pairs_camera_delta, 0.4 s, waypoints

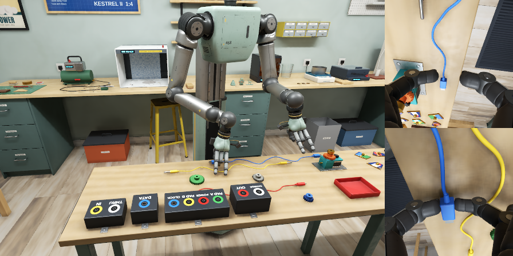R 119 176 1092, -20 92 35, 12 37 -92, 13, tips 0 -18 128, 23 94 137, 0 13 130, -23 87 141. L 530 78 1116, 21 90 38, -13 -36 92, 25, tips 0 22 129, 23 -99 132, 0 -20 131, -23 -102 129. Base. Camera 631, 0 -91 -43

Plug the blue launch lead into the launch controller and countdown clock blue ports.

R: position x=+1 y=-29 z=-14 rotation rx=+0.2 ry=+0.0 rz=+0.1 grip=-13 thumb thumb_x=+0 thumb_y=+3 thumb_z=-1 index index_x=+0 index_y=-4 index_z=+3 middle middle_x=+0 middle_y=-3 middle_z=-1 ring ring_x=+0 ring_y=+4 ring_z=-3 | L: position x=+0 y=+0 z=+0 grip=+1 thumb thumb_x=+0 thumb_y=+0 thumb_z=+0 index index_x=+0 index_y=-3 index_z=-3 middle middle_x=+0 middle_y=+0 middle_z=+0 ring ring_x=+0 ring_y=+0 ring_z=+0 | base forward=+0 left=+0 turn_left=+0.0
